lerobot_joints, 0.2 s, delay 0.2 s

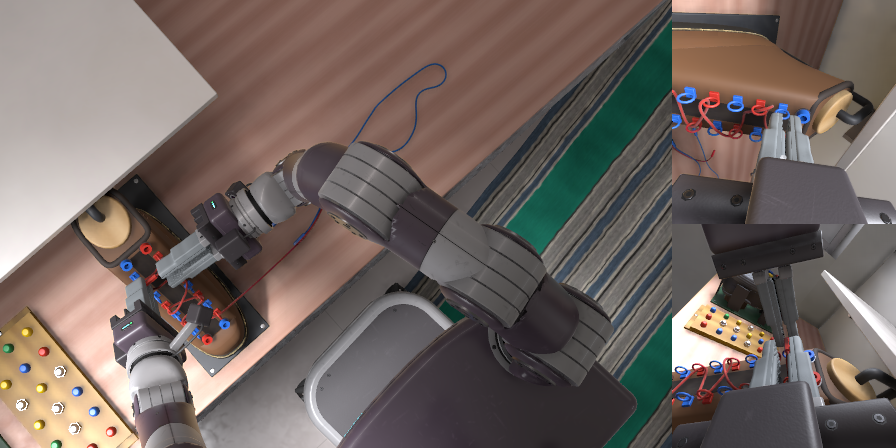R joints -10 48 20 97 -71 -78 -31, 473 100 1089, 20 97 -12, 70 -6 71, 13. L joints 3 3 44 111 -40 -28 121, 486 151 1083, 68 -27 -68, 70 -5 72, 6. Torso joints 806. Base. Camera 258 -5 2266, 8 -9 -99, -73 -69 0
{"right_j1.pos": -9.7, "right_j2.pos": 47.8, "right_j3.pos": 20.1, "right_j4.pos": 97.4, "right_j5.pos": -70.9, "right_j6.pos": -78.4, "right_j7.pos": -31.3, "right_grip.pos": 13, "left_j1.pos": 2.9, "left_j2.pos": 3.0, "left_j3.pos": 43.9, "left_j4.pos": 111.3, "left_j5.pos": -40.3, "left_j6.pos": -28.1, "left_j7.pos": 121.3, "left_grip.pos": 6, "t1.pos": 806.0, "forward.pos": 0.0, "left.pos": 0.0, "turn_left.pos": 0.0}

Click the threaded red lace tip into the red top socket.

{"right_j1.pos": -11.5, "right_j2.pos": 45.4, "right_j3.pos": 20.6, "right_j4.pos": 99.8, "right_j5.pos": -67.9, "right_j6.pos": -76.4, "right_j7.pos": -32.0, "right_grip.pos": 13, "left_j1.pos": 12.0, "left_j2.pos": 14.4, "left_j3.pos": 35.1, "left_j4.pos": 110.7, "left_j5.pos": -68.7, "left_j6.pos": -40.8, "left_j7.pos": 138.0, "left_grip.pos": 0, "t1.pos": 805.9, "forward.pos": 0.0, "left.pos": 0.0, "turn_left.pos": 0.0}
